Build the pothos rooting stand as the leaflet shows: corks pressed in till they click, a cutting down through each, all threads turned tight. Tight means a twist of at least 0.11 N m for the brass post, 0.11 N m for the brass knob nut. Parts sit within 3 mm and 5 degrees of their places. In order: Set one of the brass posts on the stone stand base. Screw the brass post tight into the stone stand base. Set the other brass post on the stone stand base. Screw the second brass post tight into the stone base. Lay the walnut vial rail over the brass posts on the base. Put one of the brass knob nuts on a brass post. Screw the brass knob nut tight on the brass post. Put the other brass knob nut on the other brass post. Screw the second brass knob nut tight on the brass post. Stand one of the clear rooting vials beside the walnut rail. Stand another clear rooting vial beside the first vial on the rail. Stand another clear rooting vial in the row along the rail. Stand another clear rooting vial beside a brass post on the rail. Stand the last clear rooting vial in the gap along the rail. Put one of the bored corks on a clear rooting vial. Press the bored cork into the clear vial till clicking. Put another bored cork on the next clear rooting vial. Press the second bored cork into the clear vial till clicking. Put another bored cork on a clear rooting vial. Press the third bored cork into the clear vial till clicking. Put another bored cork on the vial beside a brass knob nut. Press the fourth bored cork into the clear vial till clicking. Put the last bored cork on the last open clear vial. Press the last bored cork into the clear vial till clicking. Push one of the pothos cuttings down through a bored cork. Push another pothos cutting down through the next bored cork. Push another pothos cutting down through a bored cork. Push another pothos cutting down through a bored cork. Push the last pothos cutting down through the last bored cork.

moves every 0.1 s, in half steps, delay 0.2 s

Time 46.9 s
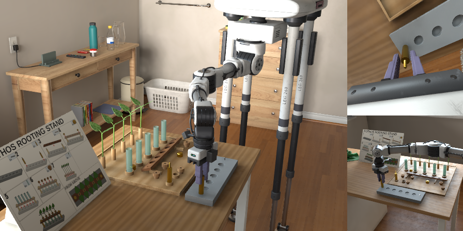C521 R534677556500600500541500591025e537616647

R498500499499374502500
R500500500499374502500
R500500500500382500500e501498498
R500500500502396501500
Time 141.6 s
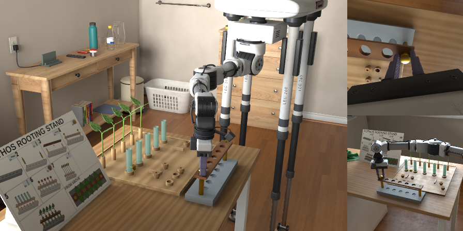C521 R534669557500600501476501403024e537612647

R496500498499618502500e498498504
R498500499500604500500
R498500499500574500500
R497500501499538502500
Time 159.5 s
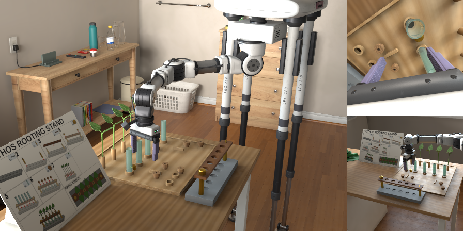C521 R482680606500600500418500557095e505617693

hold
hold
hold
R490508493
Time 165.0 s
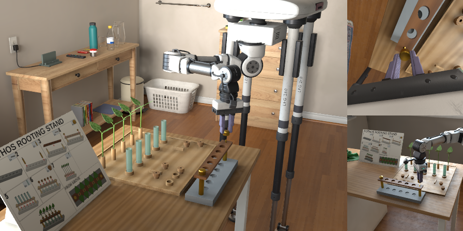C521 R559660623500600500405500468024e505607696

R502530501
R500530500
R500528500
R500522500
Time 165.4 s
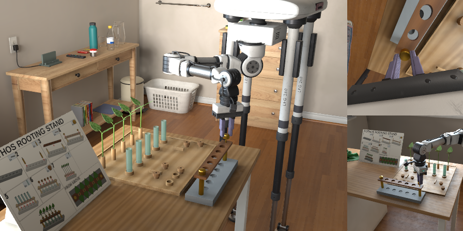C521 R560665623500600500405500468024e505610696

R500512500
hold
hold
R500508500500532500500e499498502
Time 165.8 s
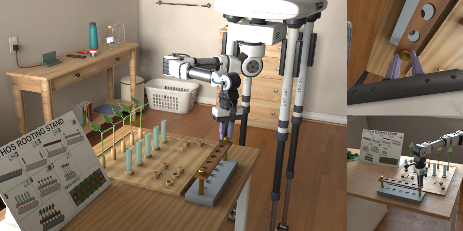C521 R560667623500600500405500468024e505611696

R500508500500566500500e499498502
R500508500500596500500e500498500
R500508500501610498500e500498500
R500508500501618498500e499496502
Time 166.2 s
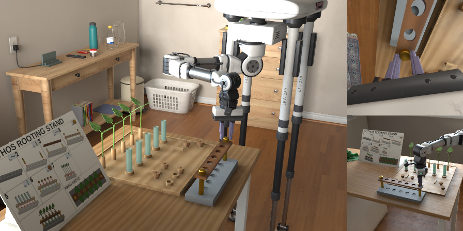C521 R560667623500600500400500506024e505611696

R500508500501620498500e499498502
R497508501501620498500e502496501
R497508501503620499500e500494500
R497508501503620499500e502494496
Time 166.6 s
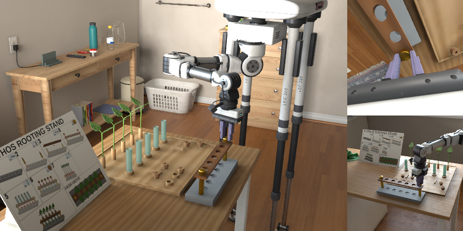C521 R560667623500600499436501577024e505609696

R497508501502622501500e502494496
R496508503502622501500e501496498
R496508503503620499500e499496502
R496508503501620498500e498496504
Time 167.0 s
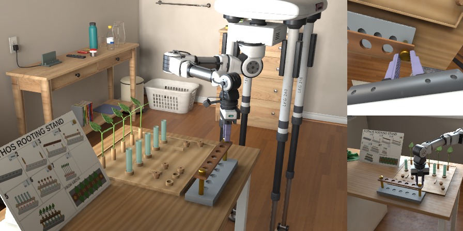C521 R560667623500600499514501599024e505608696

R497508505501620498500e501494503
R497508505503620499500
R497508505503620499500
R497508505503620499500e500494500
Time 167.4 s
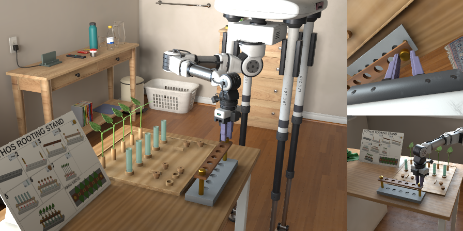C521 R560667623500600499583501556024e505606696

R499508506503620499500e500490500
R499508506504620497500e500492500
R499508506504622497500e499496502
R501508507504622497500e500496500
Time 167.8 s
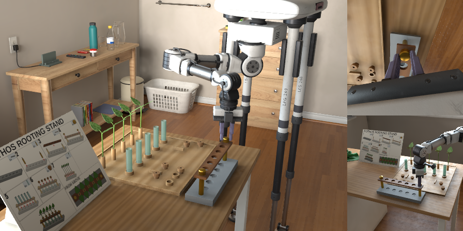C521 R560667623499600499597500477024e505605696

R502508505501620498500e503490499
R502508505501620498500e502490501
R502508505502620496500e502492501
R502508505502620496500e502490501
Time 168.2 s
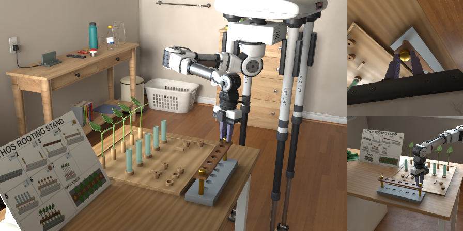C521 R559667623499600499548500412024e505602696

R503508504501618498500
R503508504501606498500
R503508504501588498500
R504508502501552498500
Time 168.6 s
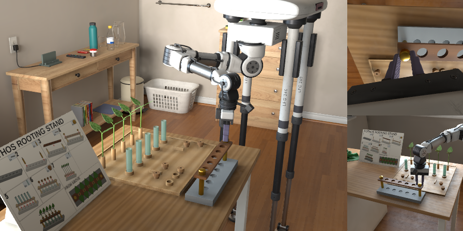C521 R559667623499600500470499405024e506600696

R502508501501522498500
hold
hold
R502508501503500499510
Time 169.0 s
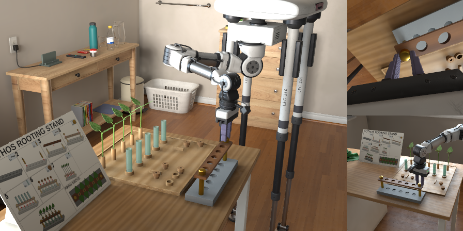C521 R559667623500600500449499414024e505600696

R502508501503500499508e502494496
Re501494498
hold
R502500501498494499500
R500500500500466500500
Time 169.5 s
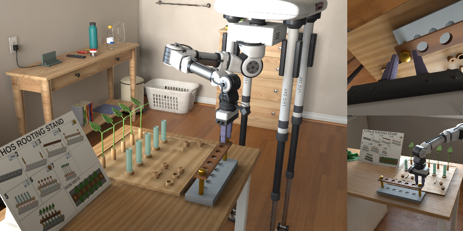C521 R560668623500600501449501414034e506600696

R500500500500432500500
R500500500500402500500e497512501
R500500500499386502500
R500500500499378502500e500506500
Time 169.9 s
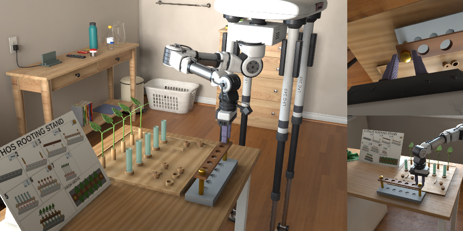C521 R560668623500600500488500401032e505602696

R501500498500376500500
R500500500500374500500e500508500
R500500500500374500500
R500500500501376503500
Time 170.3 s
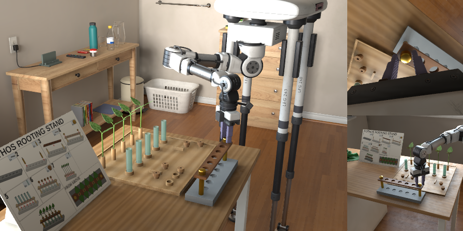C521 R560668623500600500559500419032e505604696

R500500500501376503500e499510497
R500500500500376500500
R500500500500376500500e500504500
R500500500500376500500
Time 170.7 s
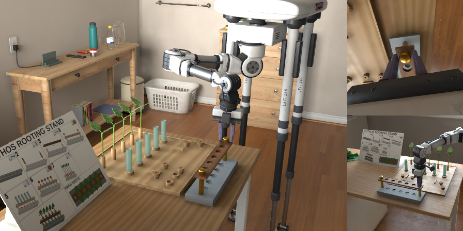C521 R560668623500600500600500494032e505606696

R500500500499374502500e501506498
R500500500500374500500
R500500500500376500500e501504498
R501502498500376500500
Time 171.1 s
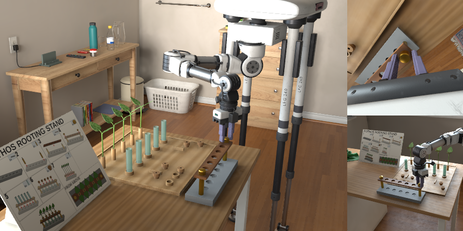C521 R560668623500600500569500573032e505608696

R500502500499376502500e502502496
R500500500499374502500
R500500500499374502500
R500500500500376500500e502504496
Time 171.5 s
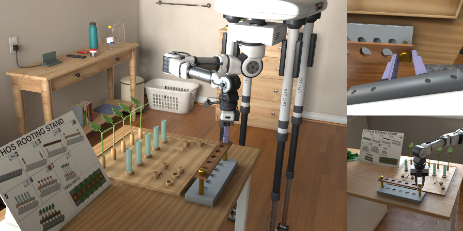C521 R560668623500600500489500599032e505609696

R501500498500376500500
R500500500499376502500e501502498
R500500500499378502500
R500500500500390500500e500504500
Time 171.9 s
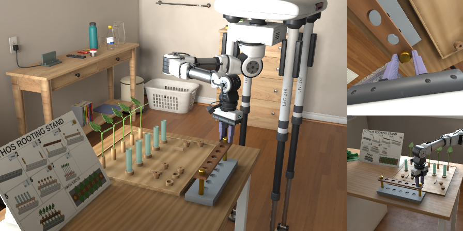C521 R560668623500600500416500555032e505611695

R500500500500408500468
R500500500500444500500
hold
hold
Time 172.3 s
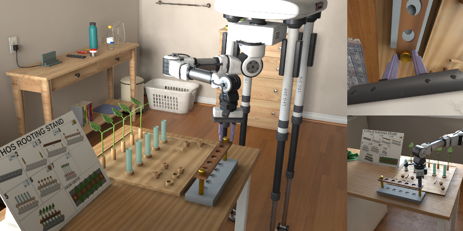C521 R560668623500600500401500486032e505612695

hold
R502500501500500500500
R502500501500506500500
R502500501500534500500e500496500
R502500501500568500500
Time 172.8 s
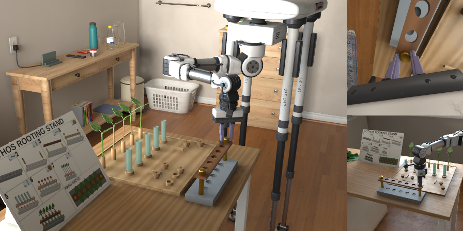C521 R560668623500600500402500482024e505612695

R502500501500598500500e500492500
R503500499501616498500
R503500499501624498500e501490498
R502500501500626500500
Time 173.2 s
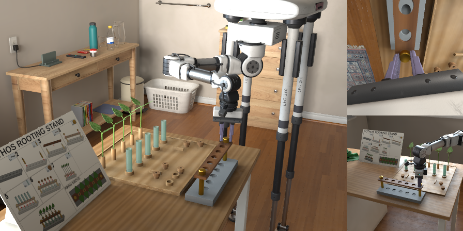C521 R560668623500600500406500533024e505611695

R502500501500626500500
R502500501498624499500e498498504
R500500500499624497500e502490501
R500500500501626498500
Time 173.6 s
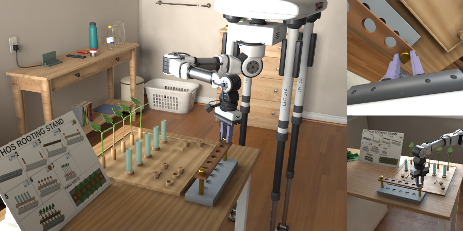C521 R560668623500600500465500594024e505610695

R500500500501626498500
R502500501500624500500e501490498
R502500501500624500500
R502500501501626498500e499490502
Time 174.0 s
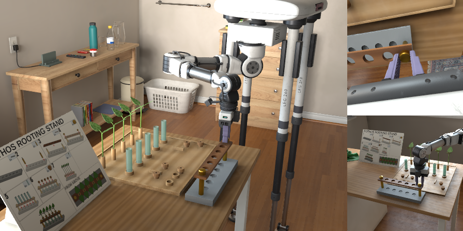C521 R560668623500600500550500587024e505608696

R502500501501626498500
R502500501501626498500e500492500
R502500501501624498500
R502500501499624497500e501488503
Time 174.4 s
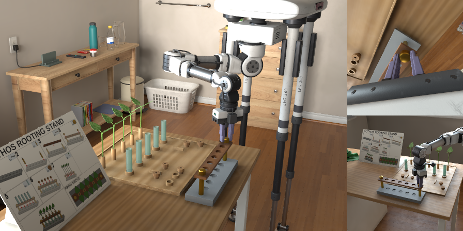C521 R560668623499600500599501517024e505606695

R502500501499624497500
R502500501499626497500e500490504
R502500501499626497500
R502500501498626499500e502488501
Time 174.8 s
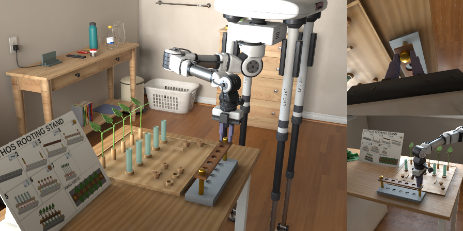C521 R560668623500600500576501436024e505604695

R503500499500624500500
R503500499498622499500e503484499
R503500499499610497500
R503500499499592497500
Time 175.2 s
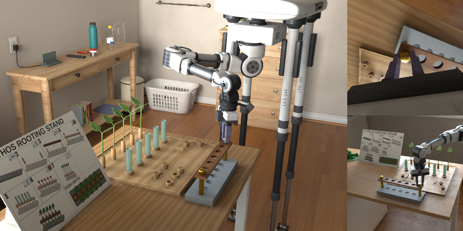C521 R560668623499600501499501400024e506602695

R503500499498556499500
hold
hold
hold
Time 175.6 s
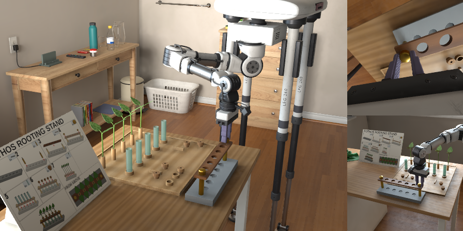C521 R560668623500600500448500415024e506601696

R503500499500498500510
R503500499500498500508
hold
hold
hold
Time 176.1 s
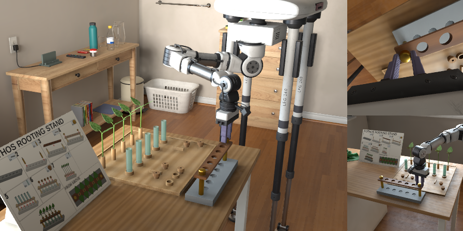C521 R560668623500600500448500415032e506601695

hold
R500500500500482500500
R500500500500450500500e499500502
R500500500500414500500
R500500500500390500500e500506500
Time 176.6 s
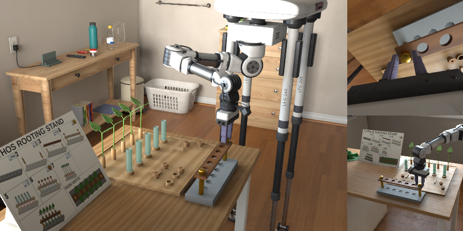C521 R560668623500600500455500411032e506601695

R500500500500378500500
R500500500500376500500e496514503
R500500500500374500500
R500500500499374502500e501506498
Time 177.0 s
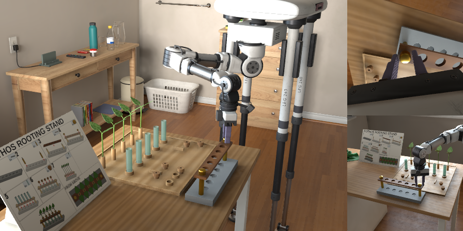C521 R560668623500600500530500405032e505604696

R500502500499374502500
R500500500502374501500e498508499
R500500500502374501500
R500500500500374500500e501502498
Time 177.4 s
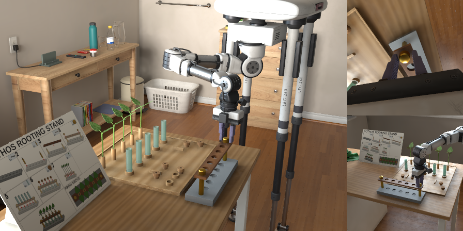C521 R560668623500600500593500463032e505606696

R500502500500374500500
R498498499499374502500
R500498500499372502500e501506498
R500500500500372500500
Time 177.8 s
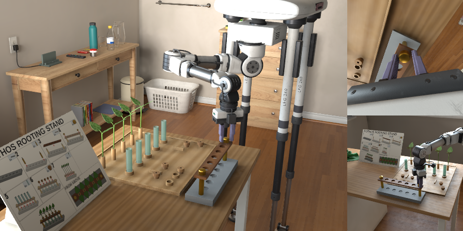C521 R560668623500600500588500548032e505608695

R499500502500374500500e499506502
R500500500500374500500
R500502500499374502500e502500496
R500502500499374502500
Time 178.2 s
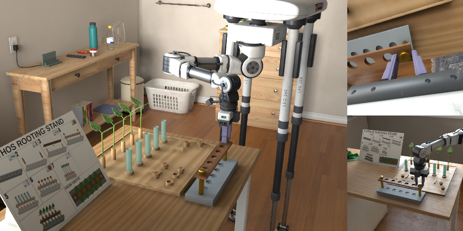C521 R560668623501600500518500598032e505609696

R500500500499374502500
R500498500500374500500e500502500
R500500500500374500500
R500500500499374502500
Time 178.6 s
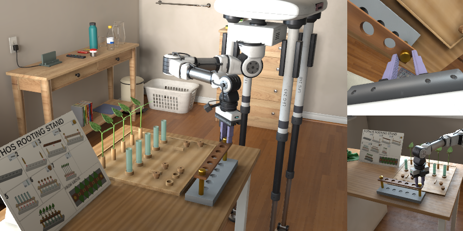C521 R560668623500600500435500576032e505610695

R500500500499380502500e500506500
R500500500500394500500
R500500500500426500468
R500500500500464500500
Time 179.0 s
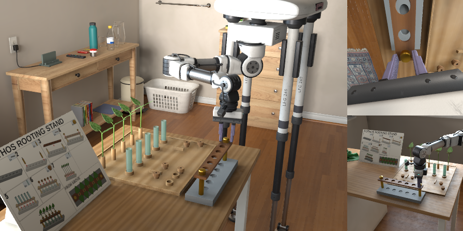C521 R560668623500600500400500501032e505611695

hold
R500500500
hold
hold
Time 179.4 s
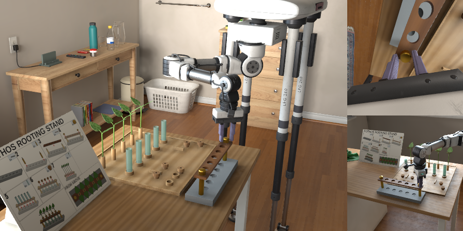C521 R560668623500600500403500477025e505612695

R502500501500518500500e499494502
R502500501500550500500
R502500501501586498500e499494502
R502500501501610498500
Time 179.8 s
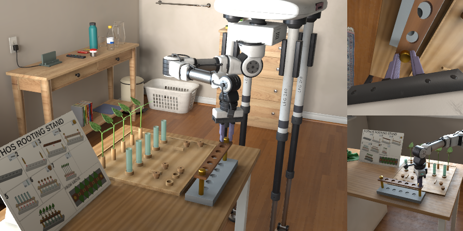C521 R560668623500600500401500485024e505611695

R502500501500622500500e501490498
R502500501500626500500
R502500501501628498500e499494502
R502500501499626497500
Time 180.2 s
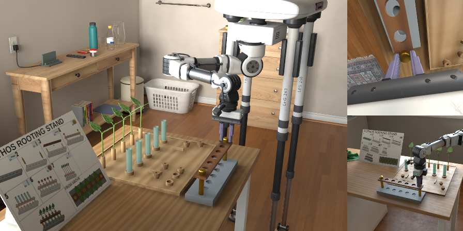C521 R560668623499600500418499557024e505610695

R502500501499626497500e502492501
R502500501500626500500
R502500501500626500500
R502500501498626499500e499496502
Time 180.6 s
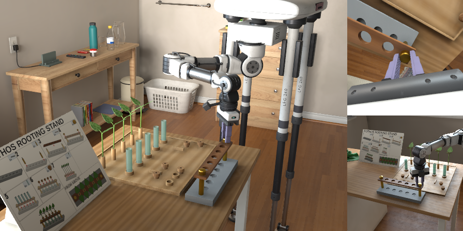C521 R560668623500600500493500600024e505609695

R502500501498626499500
R503500499499626497500e499492502
R503500499501626498500
R503500499501626498500e499490502
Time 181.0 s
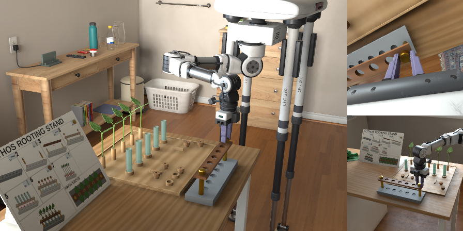C521 R560668623500600500580500560024e505608695

R502500501499626497500
R502500501498626499500e502488501
R503500499499626497500
R503500499499626497500e502488501
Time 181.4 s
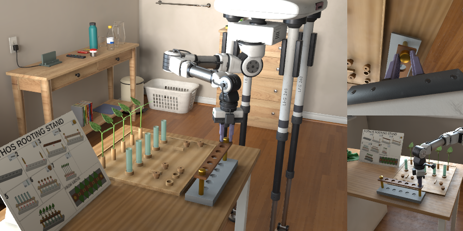C521 R560668623500600500599501487024e505606695

R503500499499628497500
R502500501499628497500
R502500501498626499500e499492502
R502500501498626499500e503484499
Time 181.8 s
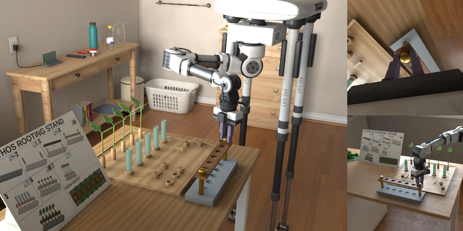C521 R560668623500600501553501415024e505604695

R503500499498618499500
R503500499498604499500
R502500501498574499500e502490501
R502500501498538499500
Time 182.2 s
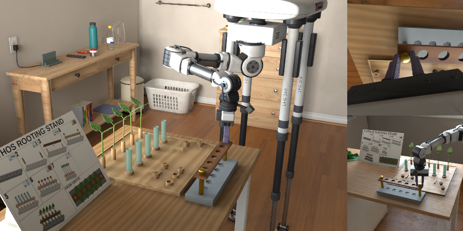C521 R560669623499600501471500404024e506602695

hold
hold
R502500501500498500510
R502500501500498500508
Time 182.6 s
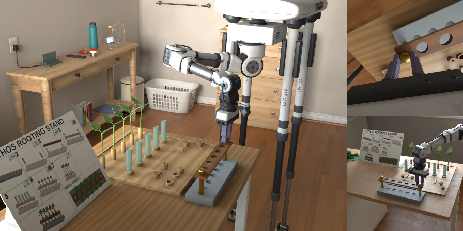C521 R560669623500600500448500415024e506601695

hold
hold
hold
hold
R498500499500494500500
